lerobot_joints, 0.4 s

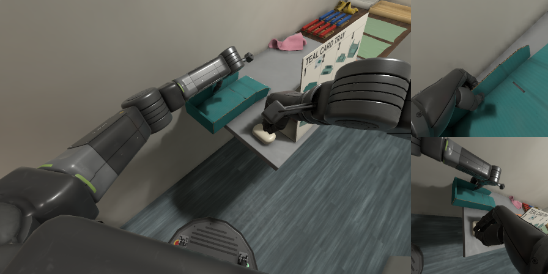R joints 91 42 -75 134 64 -86 65, 385 -74 993, -1 0 -100, 91 42 0, 0, tips 14 43 123, 22 52 126, 4 52 125, -13 51 122, -27 53 109. L joints 73 5 -64 47 22 -87 83, 679 132 833, 0 1 -100, -69 -72 -1, 0, tips 16 -44 121, 19 -57 125, 4 -55 123, -13 -53 121, -27 -56 109. Torso joints 258. Base. Head 14 52. Camera 100 17 1335, 54 15 -83, 24 -97 -2
{"right_j1.pos": 91.5, "right_j2.pos": 41.9, "right_j3.pos": -75.0, "right_j4.pos": 133.7, "right_j5.pos": 64.2, "right_j6.pos": -85.6, "right_j7.pos": 65.5, "right_grip.pos": 0, "right_thumb_x.pos": 14.1, "right_thumb_y.pos": 42.9, "right_thumb_z.pos": 123.4, "right_index_x.pos": 21.6, "right_index_y.pos": 51.8, "right_index_z.pos": 125.8, "right_middle_x.pos": 3.8, "right_middle_y.pos": 51.9, "right_middle_z.pos": 125.1, "right_ring_x.pos": -12.8, "right_ring_y.pos": 50.7, "right_ring_z.pos": 121.9, "right_little_x.pos": -27.4, "right_little_y.pos": 53.3, "right_little_z.pos": 109.5, "left_j1.pos": 73.3, "left_j2.pos": 4.8, "left_j3.pos": -63.9, "left_j4.pos": 46.7, "left_j5.pos": 21.5, "left_j6.pos": -87.3, "left_j7.pos": 82.7, "left_grip.pos": 0, "left_thumb_x.pos": 16.3, "left_thumb_y.pos": -44.4, "left_thumb_z.pos": 121.3, "left_index_x.pos": 19.4, "left_index_y.pos": -56.6, "left_index_z.pos": 124.7, "left_middle_x.pos": 3.7, "left_middle_y.pos": -55.0, "left_middle_z.pos": 123.1, "left_ring_x.pos": -12.6, "left_ring_y.pos": -53.1, "left_ring_z.pos": 120.7, "left_little_x.pos": -27.1, "left_little_y.pos": -55.6, "left_little_z.pos": 109.2, "t1.pos": 258.0, "forward.pos": 0.0, "left.pos": 0.0, "turn_left.pos": 0.0, "pan.pos": 14.1, "tilt.pos": 52.1}

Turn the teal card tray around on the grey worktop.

{"right_j1.pos": 91.5, "right_j2.pos": 41.9, "right_j3.pos": -75.0, "right_j4.pos": 133.7, "right_j5.pos": 64.2, "right_j6.pos": -85.6, "right_j7.pos": 65.5, "right_grip.pos": 0, "right_thumb_x.pos": 15.1, "right_thumb_y.pos": 45.8, "right_thumb_z.pos": 123.0, "right_index_x.pos": 21.3, "right_index_y.pos": 49.1, "right_index_z.pos": 124.9, "right_middle_x.pos": 3.9, "right_middle_y.pos": 51.8, "right_middle_z.pos": 125.1, "right_ring_x.pos": -12.4, "right_ring_y.pos": 51.3, "right_ring_z.pos": 121.5, "right_little_x.pos": -27.4, "right_little_y.pos": 53.5, "right_little_z.pos": 109.5, "left_j1.pos": 74.0, "left_j2.pos": 6.5, "left_j3.pos": -63.0, "left_j4.pos": 51.5, "left_j5.pos": 22.0, "left_j6.pos": -91.3, "left_j7.pos": 82.5, "left_grip.pos": 0, "left_thumb_x.pos": 20.0, "left_thumb_y.pos": -72.7, "left_thumb_z.pos": 104.9, "left_index_x.pos": 19.3, "left_index_y.pos": -32.7, "left_index_z.pos": 112.8, "left_middle_x.pos": 4.7, "left_middle_y.pos": -45.9, "left_middle_z.pos": 119.0, "left_ring_x.pos": -12.3, "left_ring_y.pos": -51.4, "left_ring_z.pos": 119.9, "left_little_x.pos": -27.1, "left_little_y.pos": -53.6, "left_little_z.pos": 109.2, "t1.pos": 258.1, "forward.pos": 0.0, "left.pos": 0.0, "turn_left.pos": 0.0, "pan.pos": 14.1, "tilt.pos": 52.1}
